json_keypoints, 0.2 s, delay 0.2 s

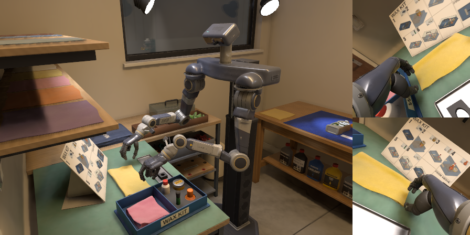R 529 -236 863, 24 13 -96, 97 1 24, 36, tips 15 21 124, 24 73 126, 6 72 126, -10 40 66, -22 39 59. L 535 28 875, 23 -10 -97, -96 14 -24, 36, tips 15 -21 124, 24 -72 125, 6 -72 125, -10 -40 66, -21 -39 59. Base. Camera 955 988 1576, -49 -80 -35, -85 53 -3
{"right": {"points": [500.2, -251.6, 978.3, 501.3, -235.9, 856.1, 555.8, -235.6, 869.5], "thumb": [15.1, 21.4, 124.2], "index": [24.2, 72.6, 125.6], "middle": [6.0, 72.4, 125.5], "ring": [-9.9, 40.1, 65.6], "little": [-21.6, 38.8, 59.0]}, "left": {"points": [507.1, 39.9, 990.7, 507.8, 31.9, 867.8, 561.6, 24.2, 881.3], "thumb": [14.9, -21.3, 124.0], "index": [23.6, -72.3, 125.2], "middle": [6.3, -72.4, 125.2], "ring": [-9.9, -40.1, 65.8], "little": [-21.3, -38.9, 59.3]}, "base": [0.0, 0.0, 0.000]}

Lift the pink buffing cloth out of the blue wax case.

{"right": {"points": [498.3, -260.6, 1007.6, 499.4, -244.9, 885.3, 553.9, -244.5, 898.7], "thumb": [15.3, 21.1, 124.2], "index": [24.1, 72.7, 125.6], "middle": [5.9, 72.5, 125.5], "ring": [-10.0, 40.2, 65.8], "little": [-20.9, 39.1, 58.5]}, "left": {"points": [519.1, 54.7, 1034.1, 516.3, 51.3, 910.9, 567.8, 32.3, 923.1], "thumb": [15.0, -21.0, 124.0], "index": [23.6, -72.6, 124.7], "middle": [6.2, -72.6, 125.2], "ring": [-9.9, -40.1, 65.9], "little": [-21.1, -38.9, 59.3]}, "base": [0.0, 0.1, 0.000]}
